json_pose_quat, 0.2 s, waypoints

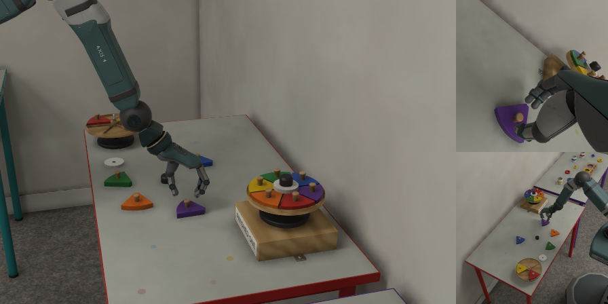R 624 -87 60, 0 0 -100, 98 -17 0, 38, tips 15 20 124, 24 73 125, 7 73 125. Base. Camera 470 -1396 761, 18 89 -41, 98 -19 0
{"arm": {"position": [0.624, -0.087, 0.060], "rotation": [0.001, 0.766, 0.643, -0.001], "gripper": 0.038, "thumb": [0.015, 0.020, 0.124], "index": [0.024, 0.073, 0.125], "middle": [0.007, 0.073, 0.125]}, "base": [0.000, 0.000, 0.000]}

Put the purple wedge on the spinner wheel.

{"arm": {"position": [0.625, -0.085, 0.048], "gripper": 0.016, "thumb": [0.015, 0.032, 0.124], "index": [0.024, 0.062, 0.125], "middle": [0.007, 0.061, 0.125]}}
